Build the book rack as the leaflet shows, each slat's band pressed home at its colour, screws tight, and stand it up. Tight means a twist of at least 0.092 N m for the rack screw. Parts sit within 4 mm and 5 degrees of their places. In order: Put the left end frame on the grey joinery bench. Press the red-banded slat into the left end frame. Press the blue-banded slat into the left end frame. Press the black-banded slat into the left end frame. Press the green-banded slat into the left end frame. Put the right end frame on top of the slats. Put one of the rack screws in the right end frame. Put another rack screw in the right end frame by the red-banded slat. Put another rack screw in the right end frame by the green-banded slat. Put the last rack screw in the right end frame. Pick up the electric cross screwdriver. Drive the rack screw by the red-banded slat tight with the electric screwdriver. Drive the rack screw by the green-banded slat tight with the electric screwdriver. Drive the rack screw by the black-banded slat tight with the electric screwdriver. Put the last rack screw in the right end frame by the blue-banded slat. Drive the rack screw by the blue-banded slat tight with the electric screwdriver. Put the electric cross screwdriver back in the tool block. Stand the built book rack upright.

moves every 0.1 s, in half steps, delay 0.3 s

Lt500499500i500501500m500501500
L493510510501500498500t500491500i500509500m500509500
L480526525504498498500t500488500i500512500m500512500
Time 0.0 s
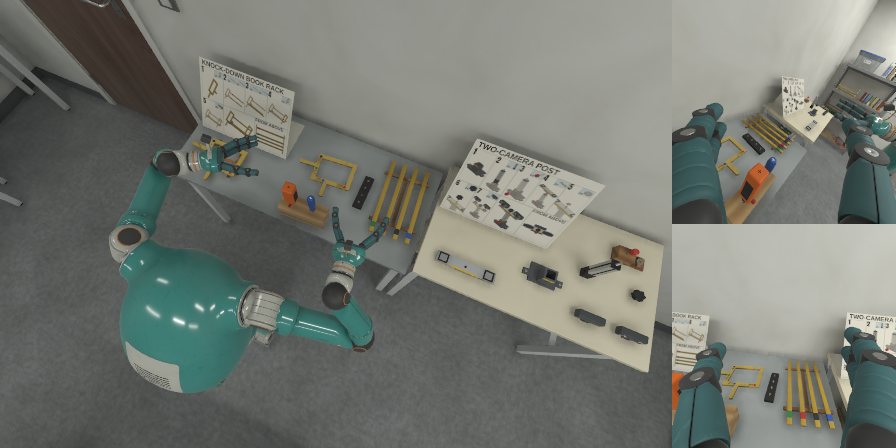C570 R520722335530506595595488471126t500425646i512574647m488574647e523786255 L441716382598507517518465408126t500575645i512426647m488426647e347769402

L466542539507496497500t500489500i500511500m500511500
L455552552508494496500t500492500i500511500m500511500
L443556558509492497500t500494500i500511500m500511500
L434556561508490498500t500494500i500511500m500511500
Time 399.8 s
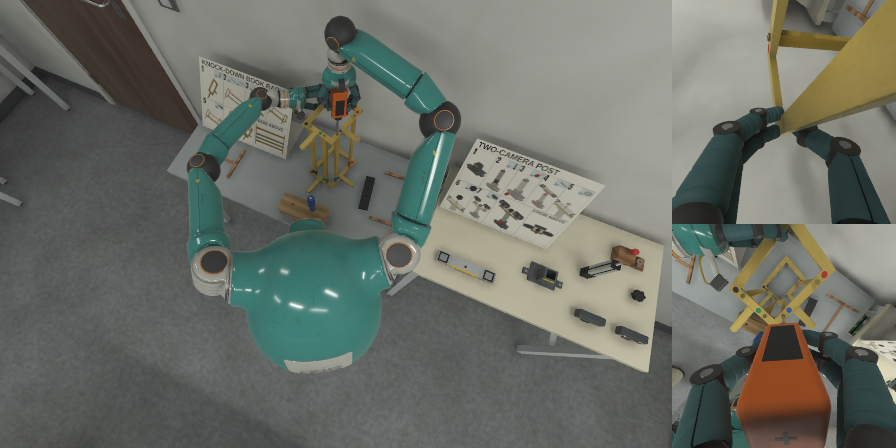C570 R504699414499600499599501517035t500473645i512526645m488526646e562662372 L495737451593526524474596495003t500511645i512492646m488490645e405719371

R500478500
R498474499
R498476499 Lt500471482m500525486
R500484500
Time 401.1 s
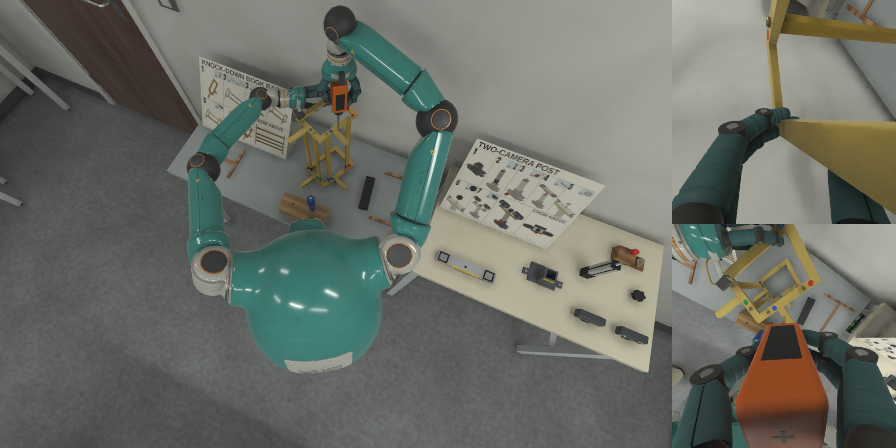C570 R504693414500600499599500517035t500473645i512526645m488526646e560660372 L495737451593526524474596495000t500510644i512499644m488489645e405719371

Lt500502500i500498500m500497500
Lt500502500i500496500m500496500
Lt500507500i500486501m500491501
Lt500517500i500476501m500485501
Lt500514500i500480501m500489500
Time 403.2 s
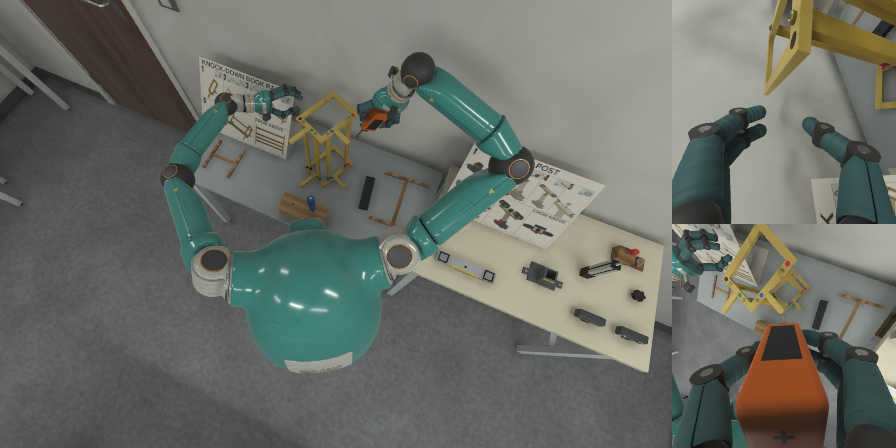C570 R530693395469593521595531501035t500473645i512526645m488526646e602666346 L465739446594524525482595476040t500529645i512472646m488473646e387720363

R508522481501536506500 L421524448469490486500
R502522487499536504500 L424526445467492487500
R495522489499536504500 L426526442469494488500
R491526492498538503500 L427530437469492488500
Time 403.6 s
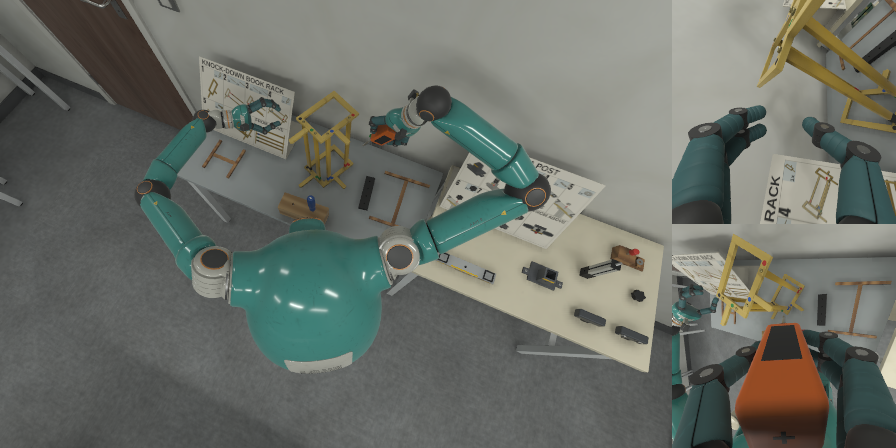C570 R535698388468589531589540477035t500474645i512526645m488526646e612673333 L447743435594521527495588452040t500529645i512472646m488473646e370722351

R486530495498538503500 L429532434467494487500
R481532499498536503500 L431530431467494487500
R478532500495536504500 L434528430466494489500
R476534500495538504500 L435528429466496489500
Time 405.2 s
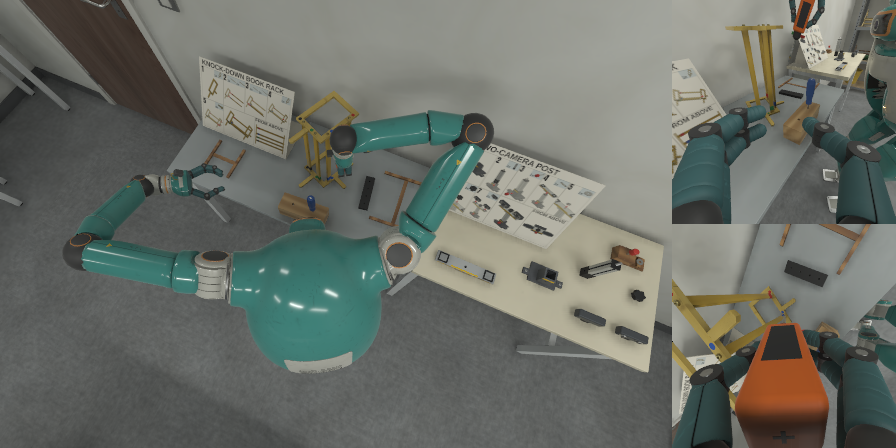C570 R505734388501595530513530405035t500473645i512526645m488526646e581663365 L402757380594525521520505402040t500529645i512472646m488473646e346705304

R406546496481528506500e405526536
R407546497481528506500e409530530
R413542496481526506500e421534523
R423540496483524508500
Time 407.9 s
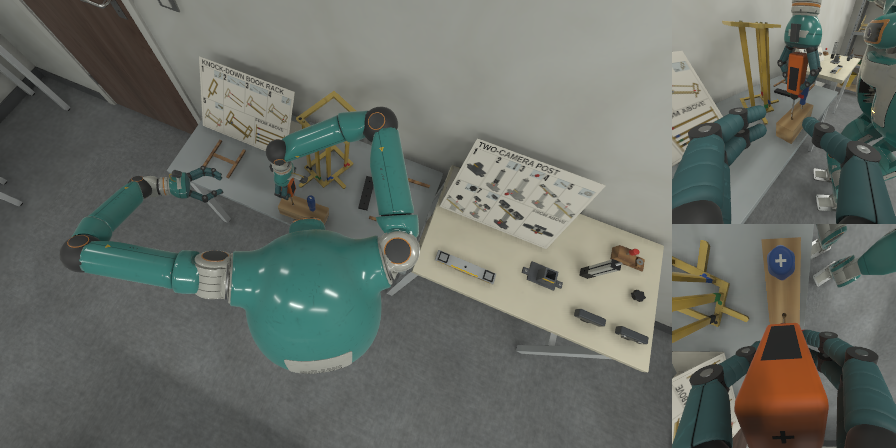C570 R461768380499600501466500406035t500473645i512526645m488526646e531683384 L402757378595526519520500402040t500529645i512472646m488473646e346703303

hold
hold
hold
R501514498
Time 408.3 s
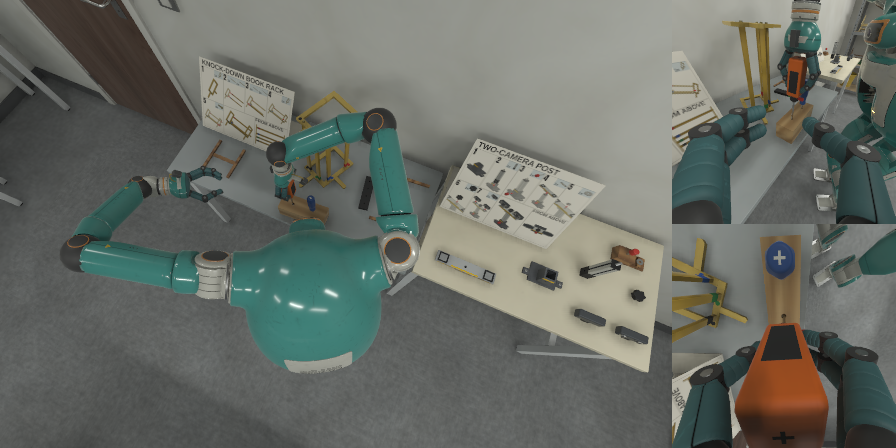C570 R460770380499600500466500406035t500473645i512526645m488526646e530684384 L402757378595526519520500402040t500529645i512472646m488473646e346703303

R500532500
R500540500
R500536500502500501500
R501534498
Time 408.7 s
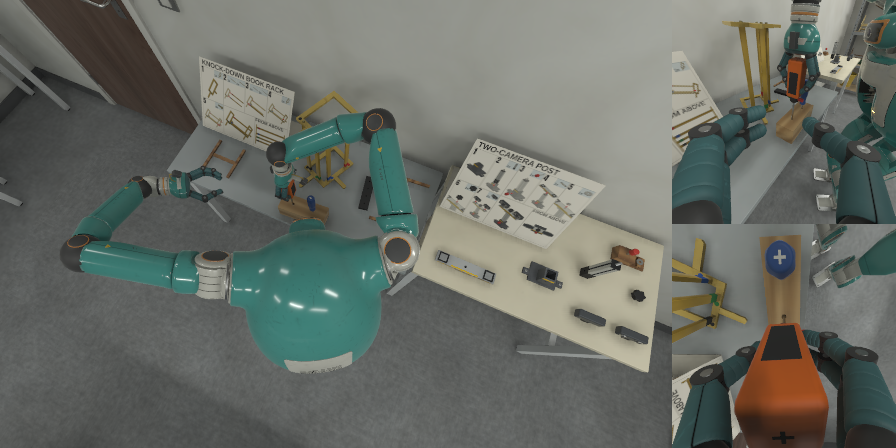C570 R460772380499600500466500406035t500473645i512526645m488526646e530685385 L402757378595526519520500402040t500529645i512472646m488473646e346703303

R501530498
R500516500
hold
hold
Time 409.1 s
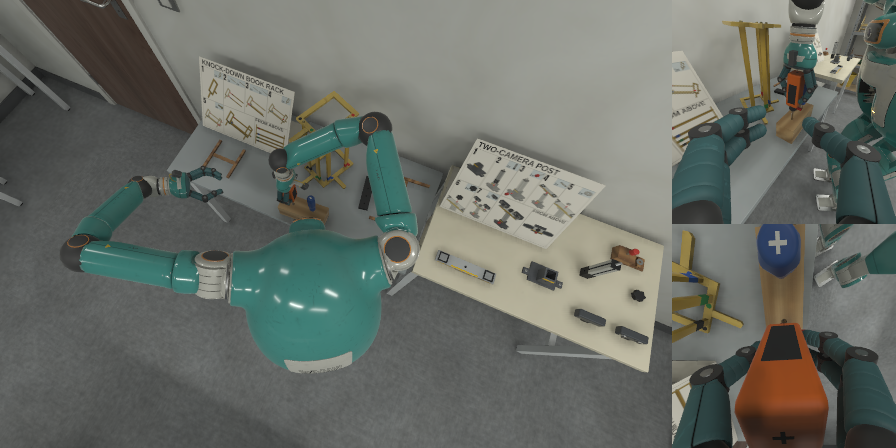C570 R461781380499600500466500406035t500473645i512526645m488526646e528690386 L402757378595526519520500402040t500529645i512472646m488473646e346703303

hold
R500500500
R500506500
R498510499
R498510499
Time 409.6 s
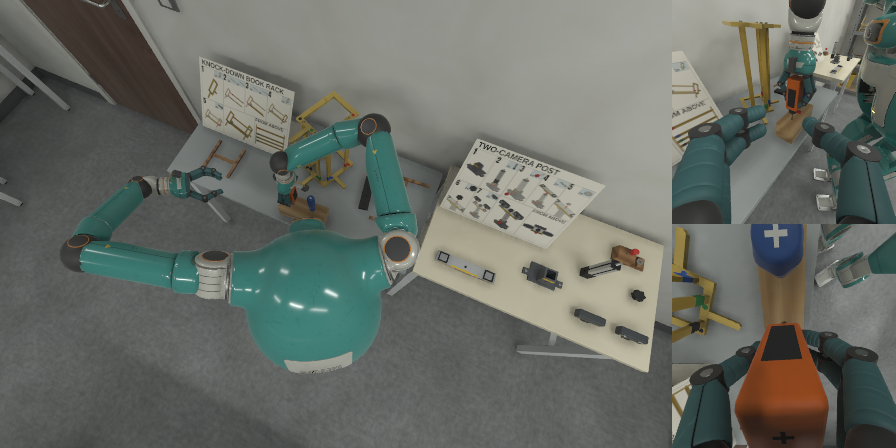C570 R461783380499600500466500406035t500473645i512526645m488526646e528692386 L402757378595526519520500402040t500529645i512472646m488473646e346703303

R500498500
hold
hold
hold
hold
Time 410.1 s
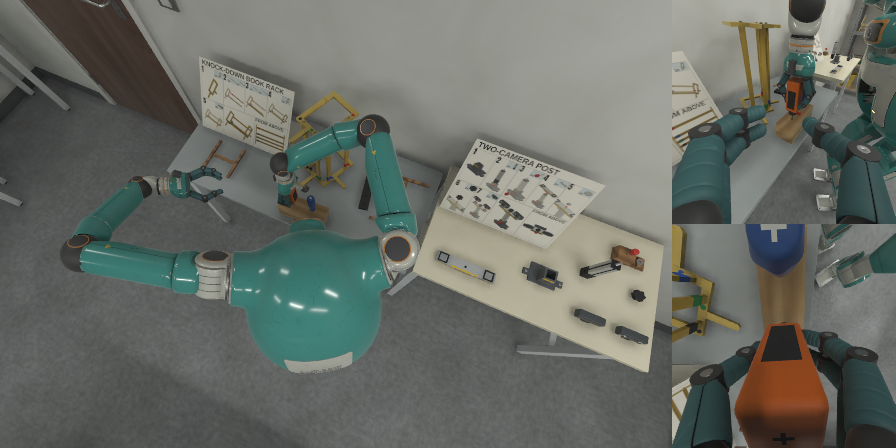C570 R461784380499600500466500406035t500473645i512526645m488526646e527692386 L402757378595526519520500402040t500529645i512472646m488473646e346703303

hold
Rt500532486i500474490m500475491
R500500500t500516495i500487497m500487497
Rt500499500i500500501m500500501
Rt500498500i500501500m500501500
Rt500498500i500502500m500503500
Rt500497500i500503500m500504500
Rt500492500i500509500m500509500
Rt500491500i500510500
Ri500507500m500506500
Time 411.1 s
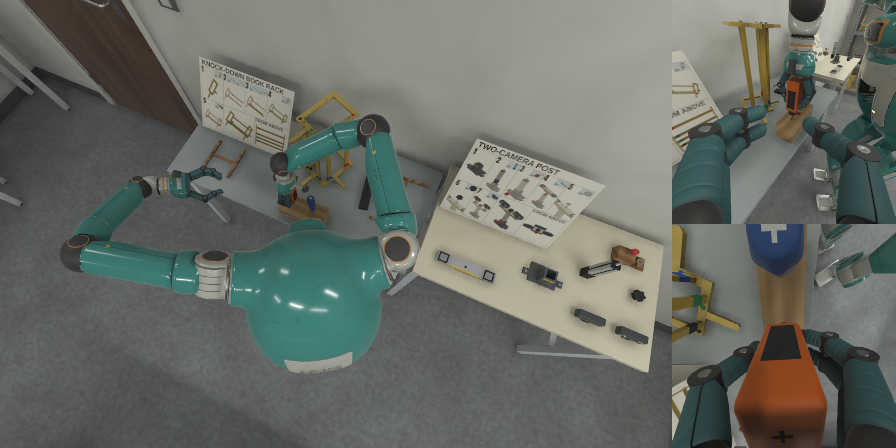C570 R460784380499600500466500406041t500470645i512528646m488528647e528692386 L402757378595526519520500402040t500529645i512472646m488473646e346703303

Rm500503500
hold
hold
R500476500
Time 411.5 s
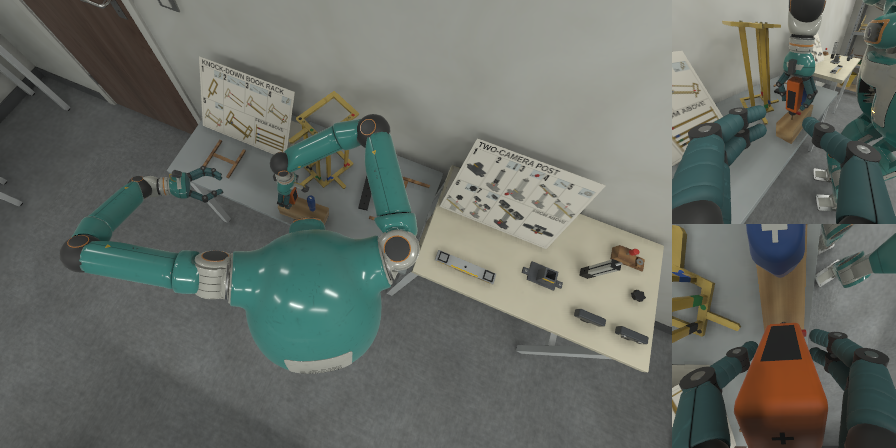C570 R461784380499600500466500406057t500462645i512537646m488536647e528692386 L402757378595526519520500402040t500529645i512472646m488473646e346703303

R500450500
R500432500
R498424499
R498418499
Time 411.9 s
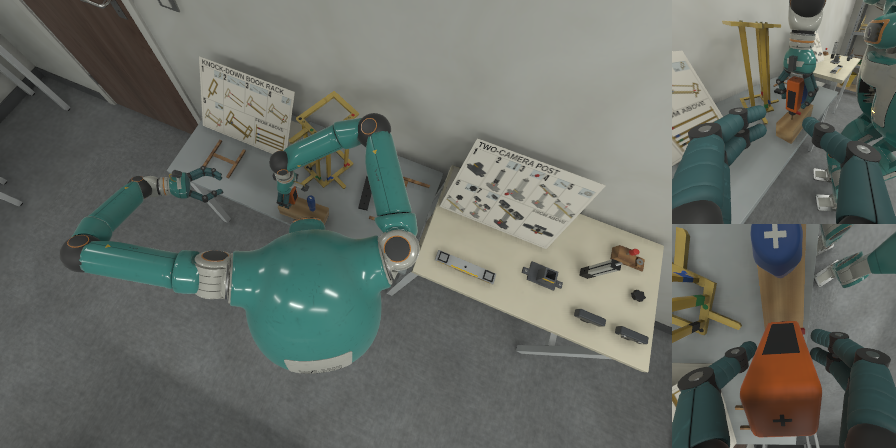C570 R460781380499600501466500406059t500461645i512537646m488537647e528691386 L402757378595526519520500402040t500529645i512472646m488473646e346703303

R502416501501500498500
R506412502505494496500
R511406502508488496500
R520404502513482495500
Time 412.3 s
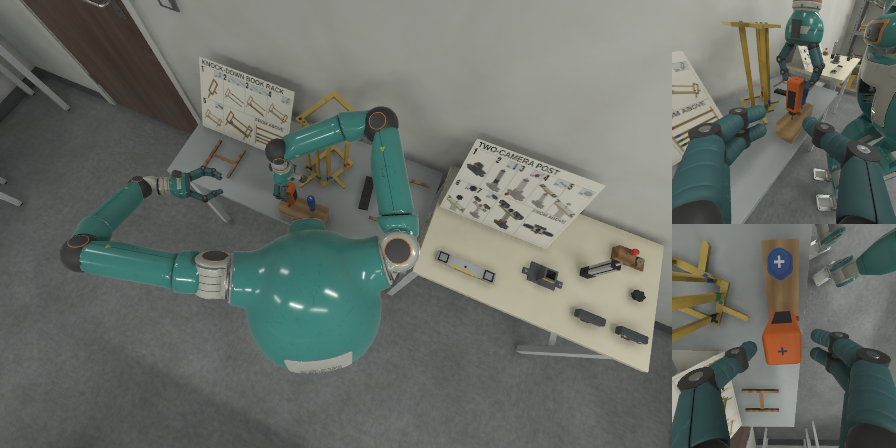C570 R460764380499600501466500406059t500461645i512537646m488537647e531682384 L402757378595526519520500402040t500529645i512472646m488473646e346703303

R527404504518476491500
R528404505520472489500
R529404503520472489500
R534408504521474490500e527444465
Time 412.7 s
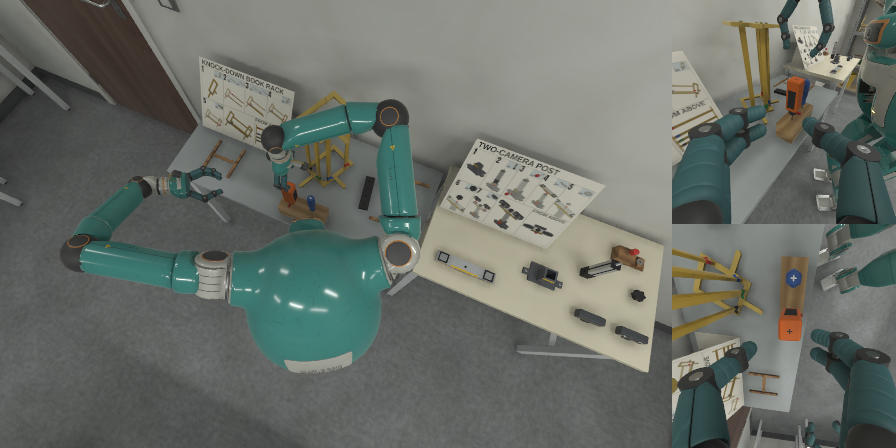C570 R464743381502600509476510403059t500461645i512537646m488537647e535670380 L402757378595526519520500402040t500529645i512472646m488473646e345703303

R537410506521472490500e533448462
R548418508520472489500
R560426512520474489500
R571438513520474492500
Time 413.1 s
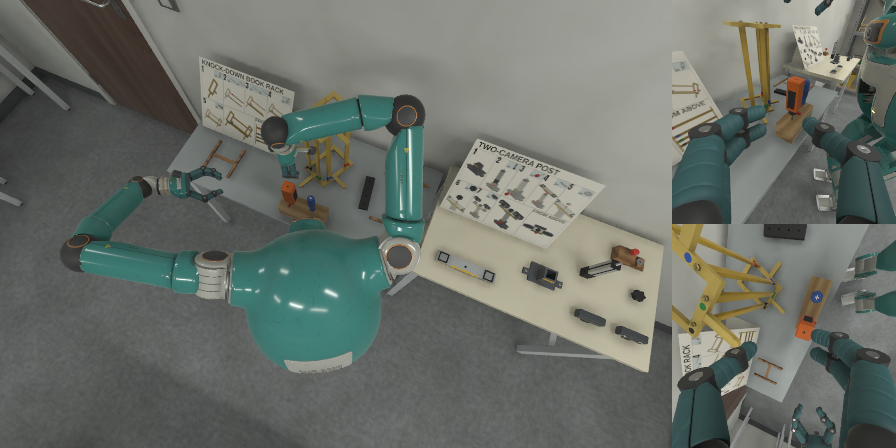C570 R471721382505596526498527404059t500461645i512537646m488537647e541658372 L402757378595526519520500402040t500529645i512472646m488473646e346703303

R580448514520474492500
R588458517520474489500
R591468519520472489500
R594476519520474489500e607518462
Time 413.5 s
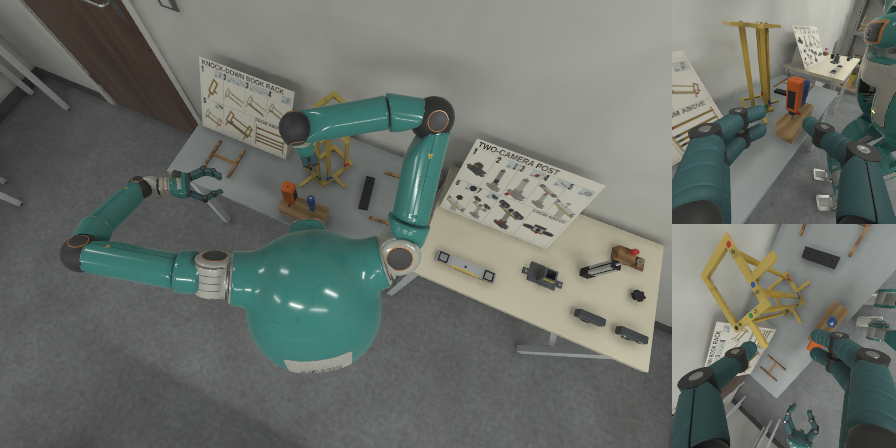C570 R485706385504591542520540411059t500461645i512537646m488537647e555651366 L402757378595526519520500402040t500529645i512472646m488473646e345703303

R597482518518476491500e605526453
R598488519517476492500e607540447
R600494520517478492500e608552441
R600498520516478491500e601558431
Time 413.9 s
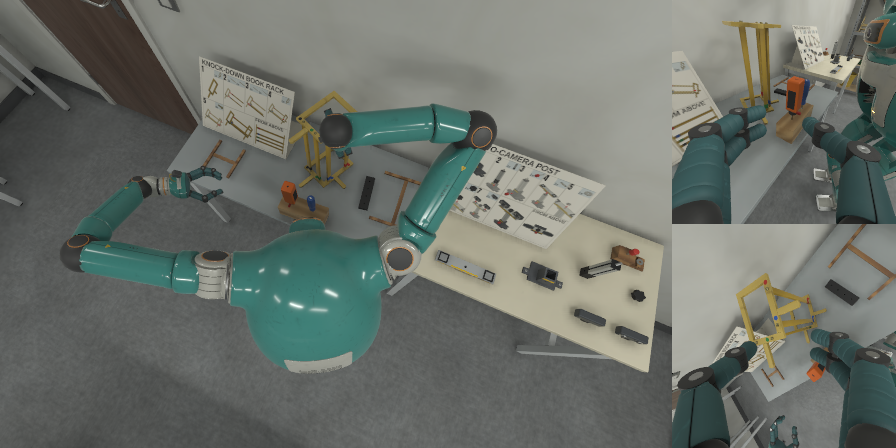C570 R506699389501583556541551424059t500461645i512537646m488537647e577654359 L402757378595526519520500402040t500529645i512472646m488473646e346703303

R600500520516480491500e594562419
R600504520515480493500
R600502520515480493500
R600504520515480493500
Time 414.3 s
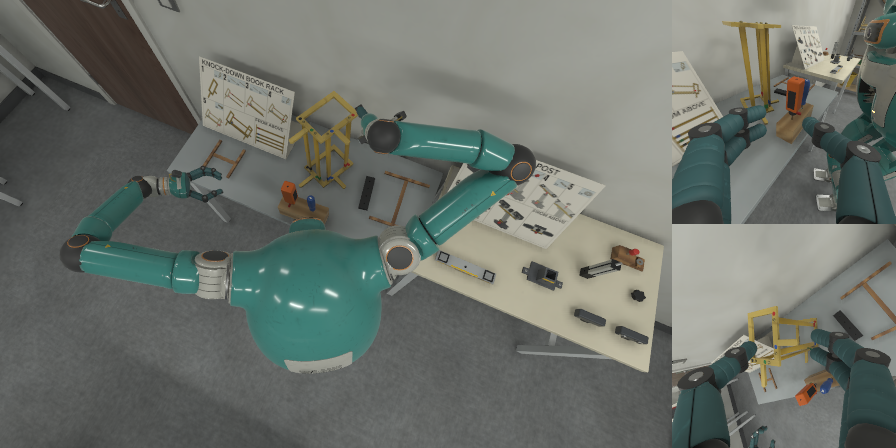C570 R528698394495575566556557440059t500461645i512537646m488537647e601664345 L402757378595526519520500402040t500529645i512472646m488473646e346703303

R600504520515480493500
R600502520515480493500
R600502520515480493500e520558412
R591504519515482493500
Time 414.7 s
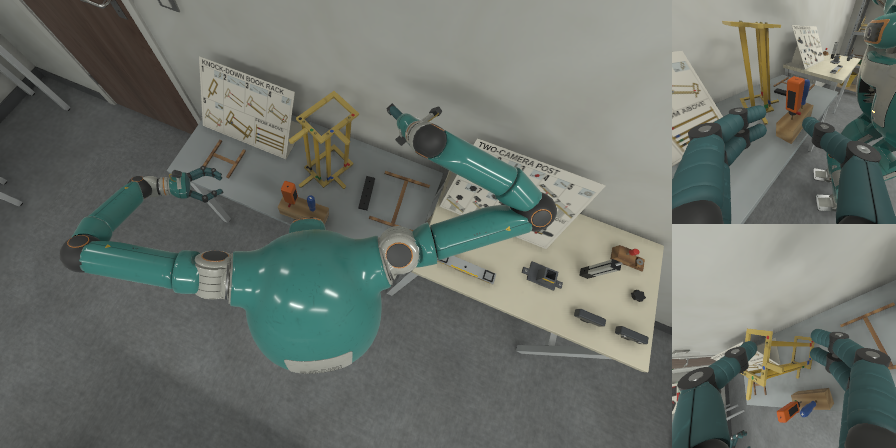C570 R550698399487567573567560456059t500461645i512537646m488537647e617680324 L402757378595526519520500402040t500529645i512472646m488473646e346703303

R578502517513484495500
R563502514511488495500
R545502509507492497500
R524500504504496498500
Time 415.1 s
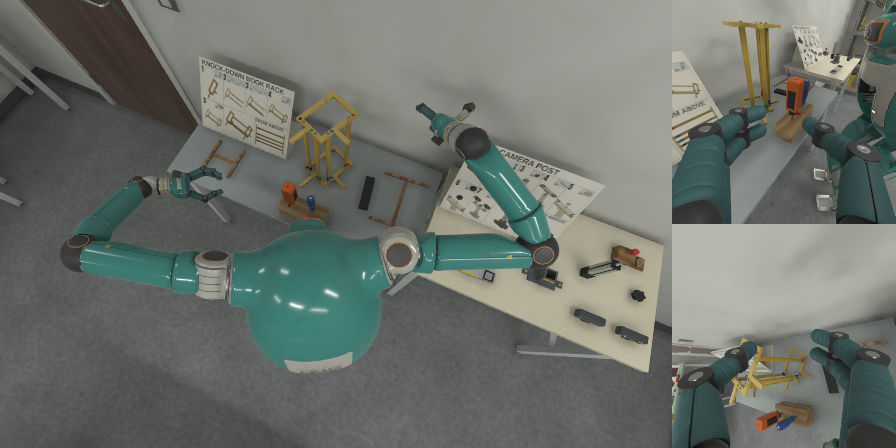C570 R571698404480560577575560473059t500461645i512537646m488537647e622692304 L402757378595526519520500402040t500529645i512472646m488473646e346703303

hold
hold
hold
hold
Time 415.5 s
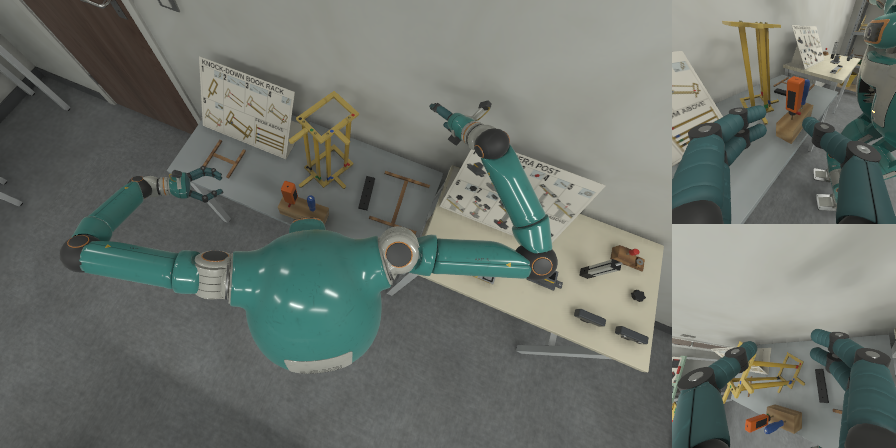C570 R579699405477557579577560480059t500461645i512537646m488537647e622696298 L402757378595526519520500402040t500529645i512472646m488473646e346703303

hold
B500502494
B501506484
B502511472
B503516462
B503520452
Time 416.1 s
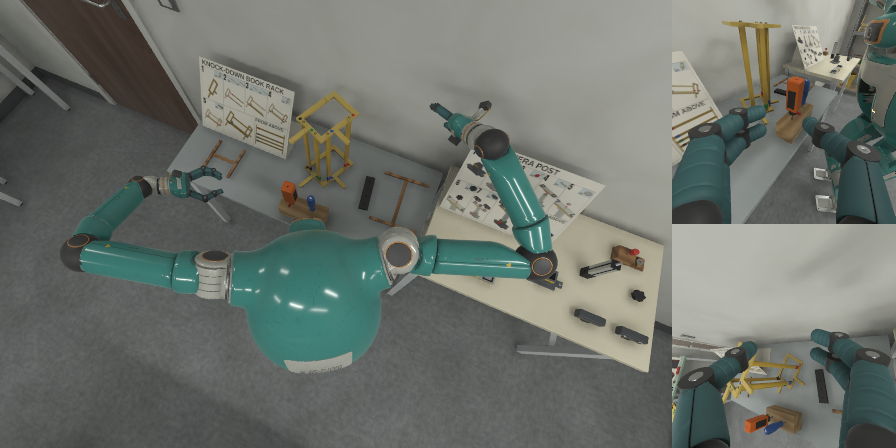C570 R580699405477557579577560479059t500461645i512537646m488537647e622696297 L402757378595526519519500402040t500529645i512472646m488473646e345703303

B504523443
B505525437
B506527431
B506528427
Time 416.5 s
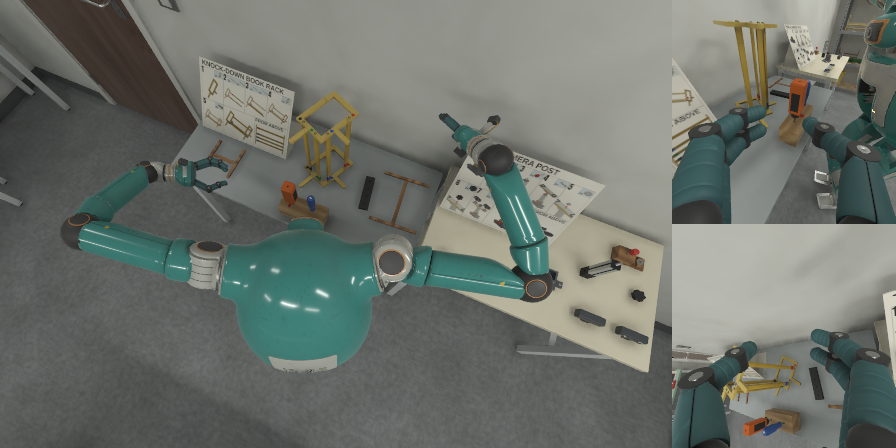C570 R585699394486557581575560471059t500461645i512537646m488537647e615696282 L406757388596526508508500400040t500529645i512472646m488473646e341703320

B506530424
B506530425
B506529425
B506528428
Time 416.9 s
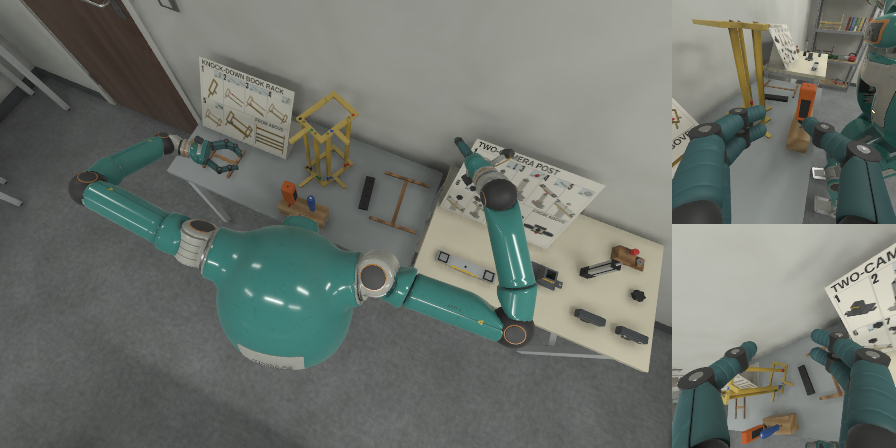C570 R593699372504557582567560456059t500461645i512537646m488537647e599696256 L416757404596526487487500401040t500529645i512472646m488473646e339703351

B505527432
B505524438
B504521446
B503518455
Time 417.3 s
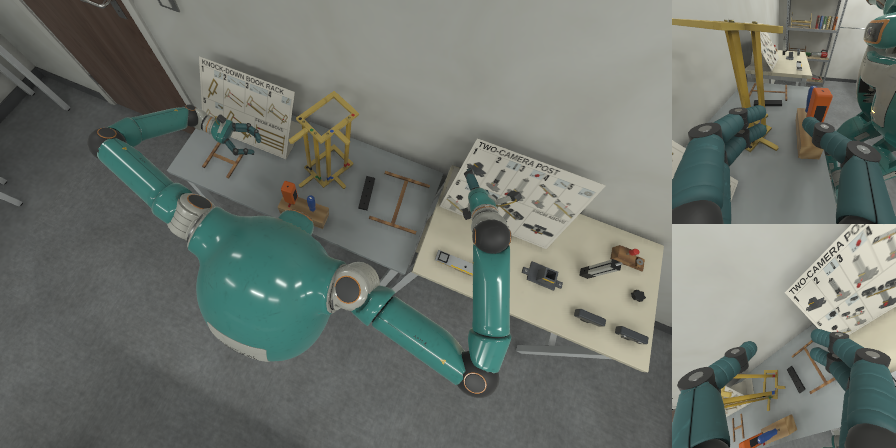C570 R596698347523557579555560441059t500461645i512537646m488537647e575696233 L431757418590526466464500407040t500529645i512472646m488473646e344703385

R503502499 B502514465
B502510475
B501505487
hold
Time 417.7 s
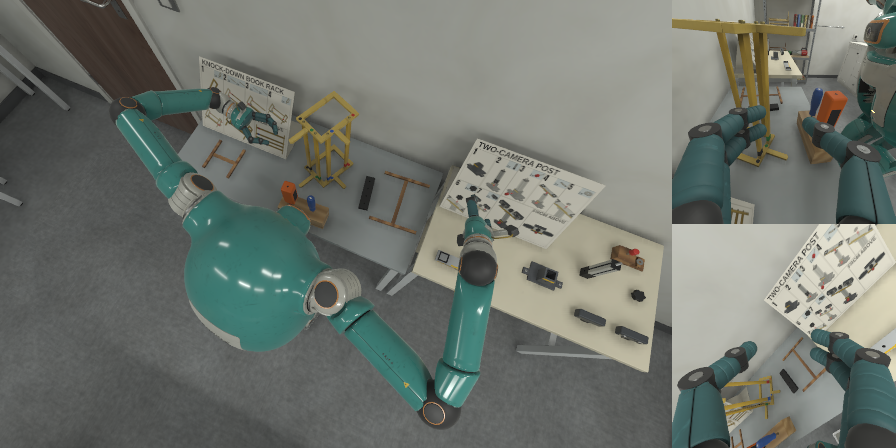C570 R594699329536557574544560433059t500461645i512537646m488537647e555696220 L444757427583526451449500414040t500529645i512472646m488473646e352703409

hold
hold
hold
hold
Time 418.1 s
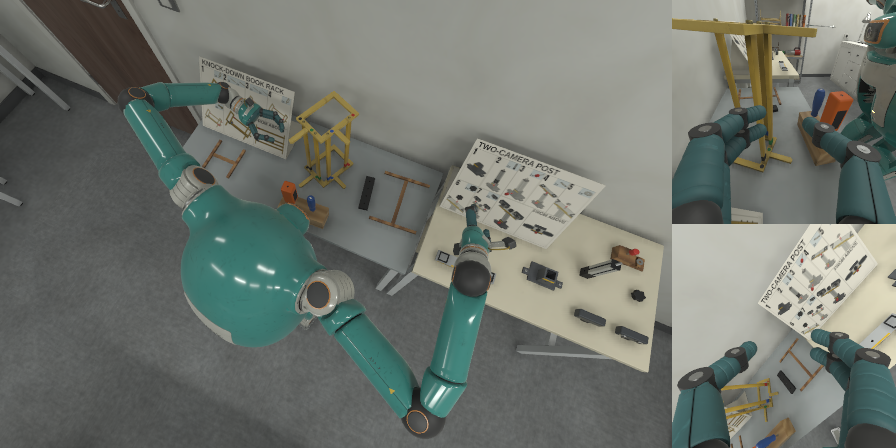C570 R593699324539557572541560431059t500461645i512537646m488537647e548696217 L448757429581526447445500417040t500529645i512472646m488473646e356703415

L509518504501498496500t500499500i500501500m500501500
L519536511502498494500t500493499i500505499m500505499
L517546524501502496500t500498500i500502500m500502500
L513548538t500492498i500507499m500506499
